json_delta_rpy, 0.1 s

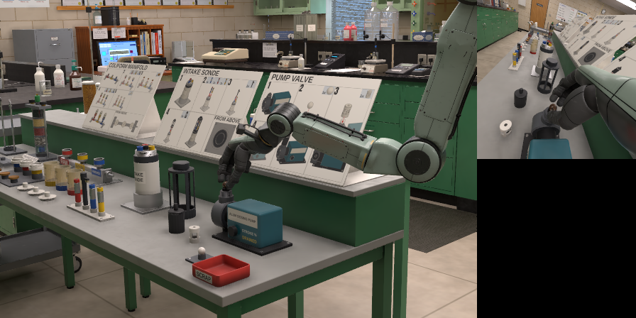R 693 98 150, 34 20 -92, 83 -53 19, 19, tips 20 38 148, 31 76 150, 8 77 149, -13 49 78. Base. Camera -403 1423 578, 61 -76 -21, -78 -62 -2

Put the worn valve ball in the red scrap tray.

{"arm": {"position": {"x": 0.2, "y": 0.4, "z": -0.9}, "grip": 0.21}}
